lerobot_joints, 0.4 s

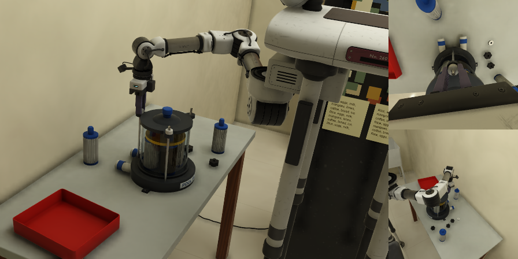R joints 63 105 -89 110 -76 86 38, 701 -58 241, 1 -1 -100, 15 -99 1, 23. Torso joints 666. Base. Camera -6 1224 880, 32 -84 -43, -91 -40 9
{"j1.pos": 63.3, "j2.pos": 105.3, "j3.pos": -89.0, "j4.pos": 110.3, "j5.pos": -75.9, "j6.pos": 85.5, "j7.pos": 38.1, "grip.pos": 21, "t1.pos": 665.9, "forward.pos": 0.0, "left.pos": 0.0, "turn_left.pos": 0.0}

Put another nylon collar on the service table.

{"j1.pos": 63.5, "j2.pos": 107.6, "j3.pos": -85.8, "j4.pos": 108.8, "j5.pos": -72.6, "j6.pos": 88.0, "j7.pos": 37.1, "grip.pos": 0, "t1.pos": 665.9, "forward.pos": 0.0, "left.pos": 0.0, "turn_left.pos": 0.0}
